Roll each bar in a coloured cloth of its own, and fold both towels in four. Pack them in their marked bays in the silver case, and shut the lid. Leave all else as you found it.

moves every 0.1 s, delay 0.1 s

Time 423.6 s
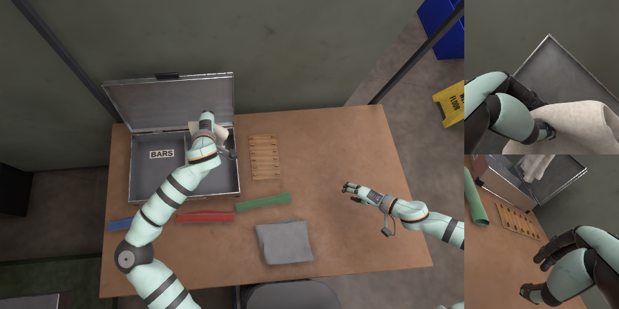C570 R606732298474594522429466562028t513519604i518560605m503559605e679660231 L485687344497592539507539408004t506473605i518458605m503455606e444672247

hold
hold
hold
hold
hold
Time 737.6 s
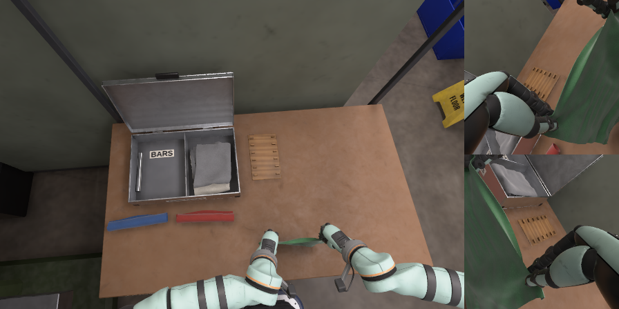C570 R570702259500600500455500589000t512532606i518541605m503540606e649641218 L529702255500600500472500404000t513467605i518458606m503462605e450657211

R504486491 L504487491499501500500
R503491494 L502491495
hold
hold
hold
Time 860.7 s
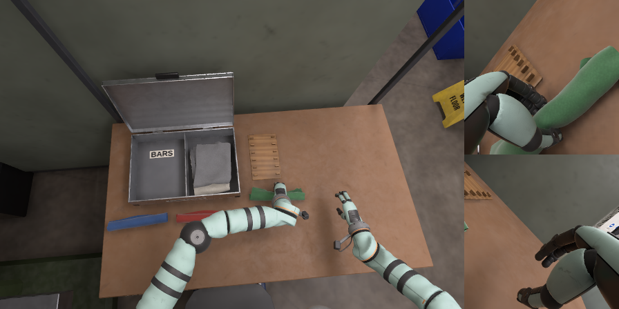C570 R600742292496588546492453588040t513513604i518566605m504566605e627663203 L548757302500600500501500400019t512480604i518449605m503448605e476699259

L499502500
Lt503477491m500506498
L499501499t503480493i499512495
Lt503484495i499510497m500504499
L499501498t502486496i499509497
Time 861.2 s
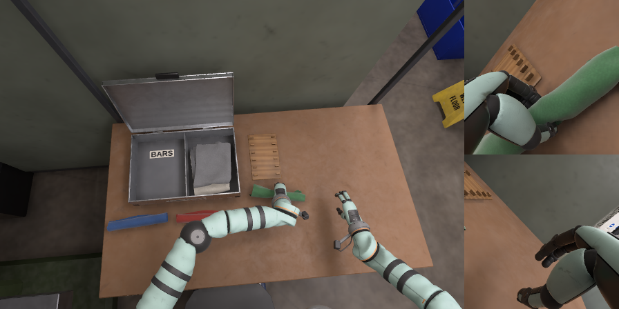C570 R600742292496588546492453588040t513513604i518566605m504566605e627663203 L548757302500600500501500400005t512472602i518454603m504454603e476699259

Lt502491498i499506499m500502500
Lt501498500i499502500m499500501
hold
Lt501499500i499501500
Lm500499500
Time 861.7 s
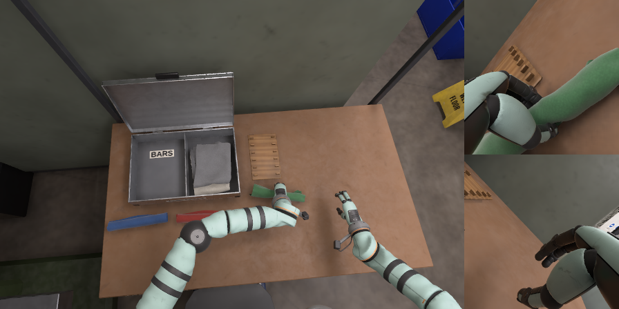C570 R600742292496588546492453588040t513513604i518566605m504566605e627663203 L548757302500600500501500400007t512473603i518453604m503454604e476698259

Lt501500501m500499501
Lt501499500i500501500
Lt501498500i500502500
Li500502500
Lt501499500i500501500
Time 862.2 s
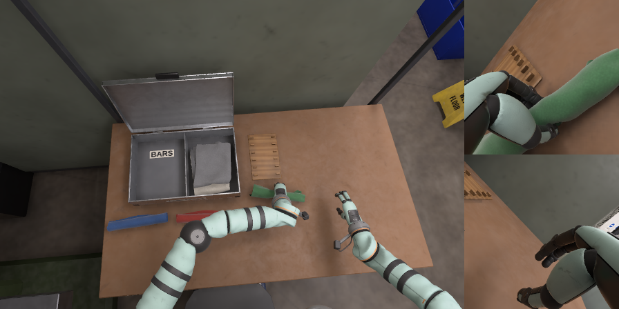C570 R600742292496588546492453588040t513513604i518566605m504566605e627663203 L548757302500600500501500400008t512474604i518453605m503454604e476698259

Lt501499500
Lt501500500
hold
hold
hold
hold
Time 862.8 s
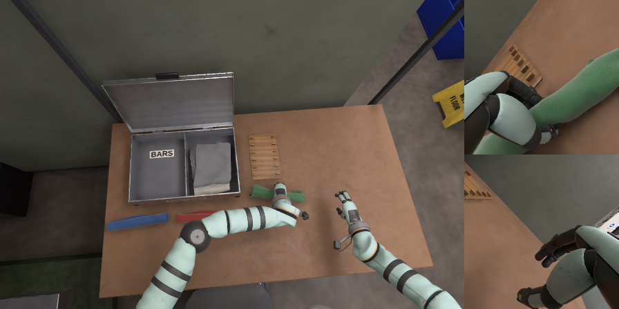C570 R600742292496588546492453588040t513513604i518566605m504566605e627663203 L548757302500600500502500400008t512475604i518453605m503454605e476698259

L499501498
L499500498t501499500
L499498498
L499495498
L499491499
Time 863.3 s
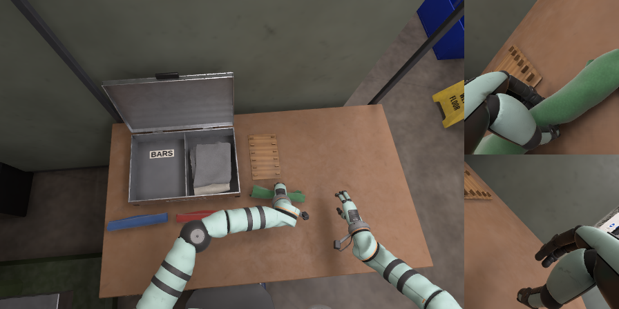C570 R600742292496589546492453588040t513513604i518566605m504566605e627663203 L548757302500600500501500400011t512476604i518452605m503454605e476698259

L499488499
L499488498t500498500i500502500e502492499
L498490498e502491499
L499491498e502494499
L499493498
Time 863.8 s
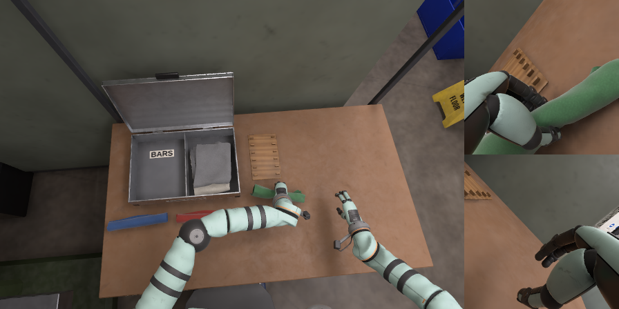C570 R600742292496588546492453588040t513513604i518566605m504566605e627663203 L548753302500600500501500400015t512479605i518450606m503452606e476695259

hold
Lt501495499
L499497499
hold
hold
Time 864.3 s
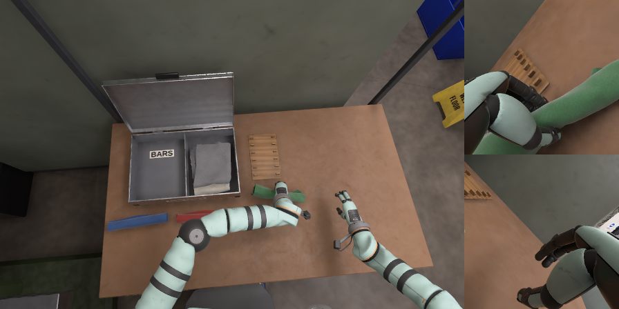C570 R600742292496588546492453588040t513513604i518566605m504566605e627663203 L548752302500600500501500400016t512479605i518450607m503452606e476694259

hold
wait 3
L499498498
L499500498
L499502499
L499504499
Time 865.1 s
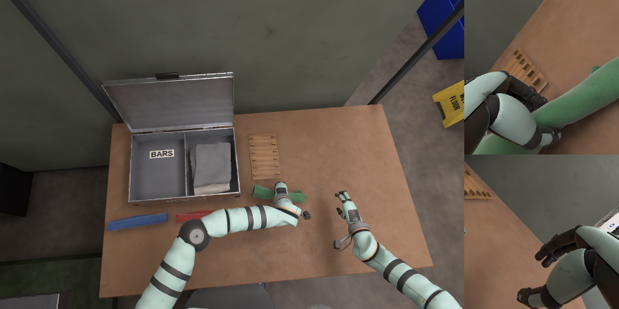C570 R600742292496588546492453588040t513513604i518566605m504566605e627663203 L548753302500600500501500400016t512479605i518450607m503451606e476694259

L499505498
L498505498
L498503499
L499500499
L499498499
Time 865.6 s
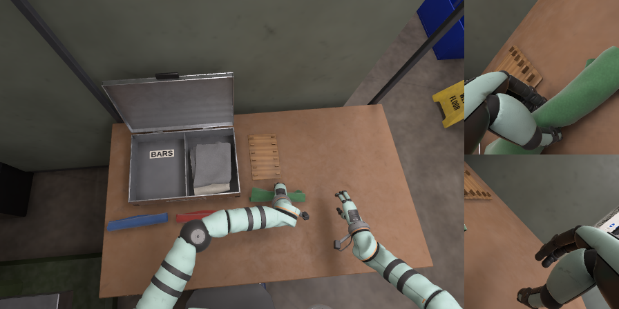C570 R600742292496588546492453588040t513513604i518566605m504566605e627663203 L548757302500600500501500400017t512479605i518450606m503451606e476697259

hold
hold
hold
L499500499t500496499i499501499m500501499
L499499499t500502500i500493500m500492500
Lt500508500i500486500m500483500
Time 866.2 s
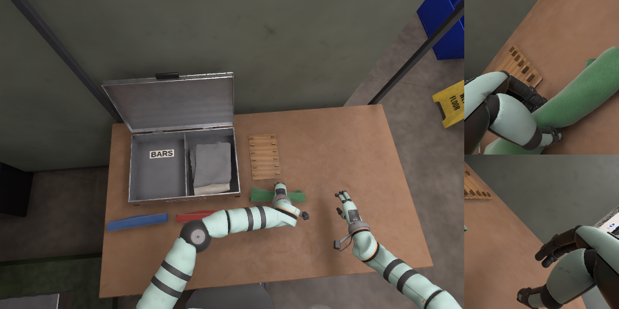C570 R600742292496588546492453588040t513513604i518566605m504566605e627663203 L548757302500600501501501400017t512480605i518450606m503451606e477697259

Lt500510500i500485500m500485500
Lt501509499i499483499m501488499
Lt501505499i499487498m501489498
Li499490498m501492499
Li500499500m500497500
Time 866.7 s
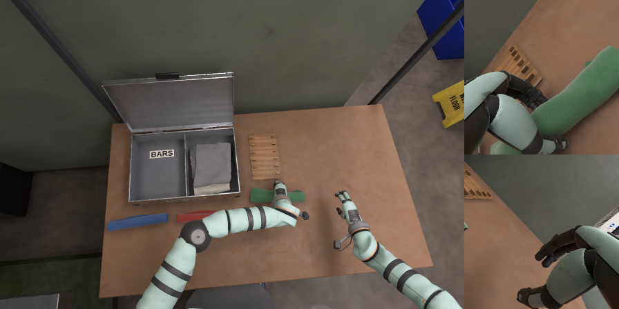C570 R600742292496589546492453588040t513513604i518566605m504566605e627663203 L548757302500600500501500400045t513490604i518431605m504433605e477697259

Li500503501m500502501
hold
hold
hold
Lm499500500
hold
